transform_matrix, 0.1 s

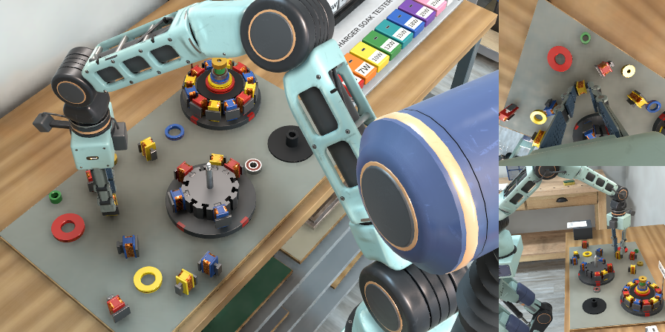R 583 52 67, 1 0 -100, 70 -71 1, 30. Base. Camera -115 505 1106, 41 -49 -77, -77 -64 0
matrix: 0.711 0.703 0.008 0.583 0.703 -0.711 -0.001 0.052 0.005 0.007 -1.000 0.067; gripper: 0.030
base: 0.000 0.000 0.000

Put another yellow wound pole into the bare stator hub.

matrix: 0.711 0.703 0.007 0.583 0.703 -0.711 -0.001 0.052 0.004 0.006 -1.000 0.066; gripper: 0.000
